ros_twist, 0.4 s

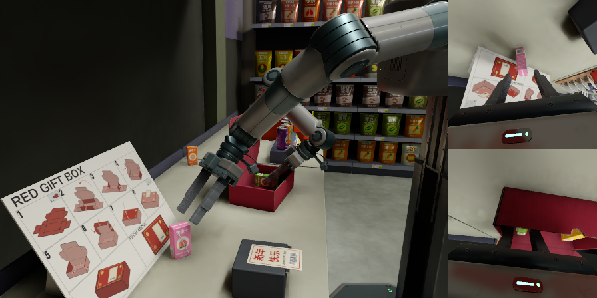R 502 -95 40, 66 -31 -68, 43 90 0, 36. L 764 351 112, 57 37 -73, -54 84 0, 64. Base. Camera 663 1136 499, 1 -96 -27, -100 -1 -1

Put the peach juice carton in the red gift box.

right_twist: {linear: {x: -0.026, y: -0.045, z: 0.213}, angular: {x: -0.13, y: 0.33, z: 0.17}}
right_gripper: {position: 0.036}
left_twist: {linear: {x: 0.034, y: 0.022, z: -0.100}, angular: {x: 0.00, y: -0.02, z: 0.02}}
left_gripper: {position: 0.064}
cmd_vel: {linear: {x: 0.000, y: 0.000}, angular: {z: 0.000}}
